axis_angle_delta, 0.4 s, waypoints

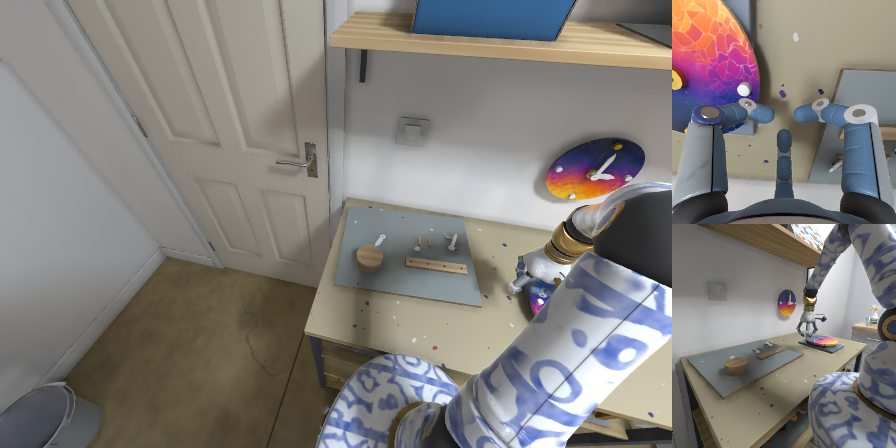R 460 -226 73, 1 -1 -100, 39 92 -1, 25, tips 0 -21 132, 18 10 132, -18 10 132. Base. Camera 17 171 686, 65 17 -74, 25 -97 0

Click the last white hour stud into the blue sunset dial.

position: 1.7 4.6 0.1; rotation: 0.01 0.00 -1.00 26.1; gripper: 2.5; index: -0.1 0.0 0.0; middle: 0.0 0.0 0.0
base: 0.0 0.0 0.0
